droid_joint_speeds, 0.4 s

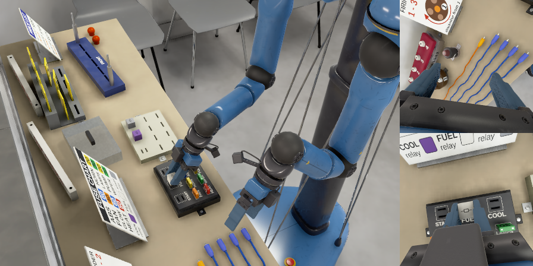R joints -27 -1 102 -15 -74 29, 507 -54 74, 51 0 -86, -1 -100 0, 27. L joints 8 -1 139 0 -108 102, 459 271 255, 50 7 -87, -81 -33 -49, 94. Torso joints 718. Base. Camera 846 779 1216, -32 -61 -72, -89 45 1

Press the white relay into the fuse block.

[0.00, 0.00, -0.06, -0.01, 0.06, 0.02, 0.80, 0.00, 0.00, 0.00, 0.00, 0.00, 0.00, 0.00, 0.000, 0.000, 0.000, 0.000]
